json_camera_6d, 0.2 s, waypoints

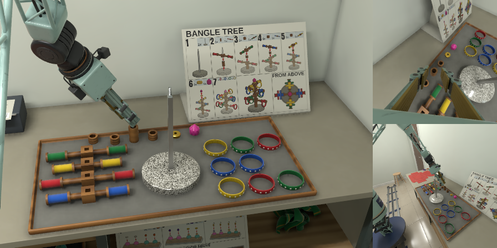R -175 -27 1311, 39 50 77, 66 43 -62, 44. Camera 1642, 1 -82 -57
{"arm": {"position": [-0.175, -0.027, 1.311], "rotation": [0.641, -0.751, 0.160, 0.659, 0.432, -0.616], "gripper": 0.044}}

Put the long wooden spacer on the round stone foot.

{"arm": {"position": [-0.171, -0.010, 1.329], "rotation": [0.641, -0.751, 0.160, 0.659, 0.432, -0.616], "gripper": 0.044}}
